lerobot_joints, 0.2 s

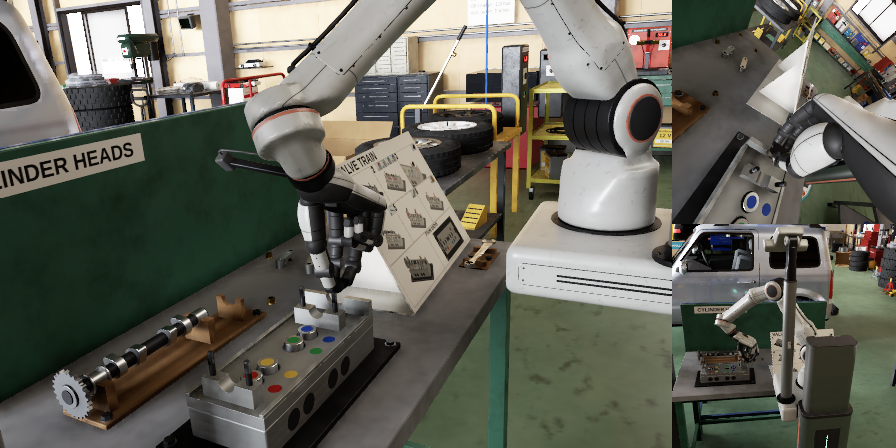R joints -53 31 99 -51 98 122, 415 313 129, 0 0 -100, -1 -100 0, 12, tips 22 49 176, 34 82 178, 9 82 178, -14 60 80, -31 60 73. Torso joints 570. Base. Camera -13 1051 476, 47 -83 -29, -88 -48 -6
{"j1.pos": -53.0, "j2.pos": 31.0, "j3.pos": 98.8, "j4.pos": -51.1, "j5.pos": 98.2, "j6.pos": 122.2, "grip.pos": 9, "thumb_x.pos": 21.7, "thumb_y.pos": 49.0, "thumb_z.pos": 176.3, "index_x.pos": 33.8, "index_y.pos": 81.9, "index_z.pos": 178.1, "middle_x.pos": 8.5, "middle_y.pos": 82.3, "middle_z.pos": 177.8, "ring_x.pos": -14.0, "ring_y.pos": 60.0, "ring_z.pos": 79.5, "little_x.pos": -31.3, "little_y.pos": 59.6, "little_z.pos": 72.5, "t1.pos": 570.3, "forward.pos": 0.0, "left.pos": 0.0, "turn_left.pos": 0.0}

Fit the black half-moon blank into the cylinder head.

{"j1.pos": -52.7, "j2.pos": 32.5, "j3.pos": 98.2, "j4.pos": -50.6, "j5.pos": 97.5, "j6.pos": 122.3, "grip.pos": 0, "thumb_x.pos": 23.7, "thumb_y.pos": 67.3, "thumb_z.pos": 170.7, "index_x.pos": 32.0, "index_y.pos": 72.0, "index_z.pos": 174.5, "middle_x.pos": 8.0, "middle_y.pos": 73.7, "middle_z.pos": 174.3, "ring_x.pos": -14.2, "ring_y.pos": 60.4, "ring_z.pos": 79.1, "little_x.pos": -30.5, "little_y.pos": 59.1, "little_z.pos": 72.8, "t1.pos": 570.3, "forward.pos": 0.0, "left.pos": 0.1, "turn_left.pos": 0.0}
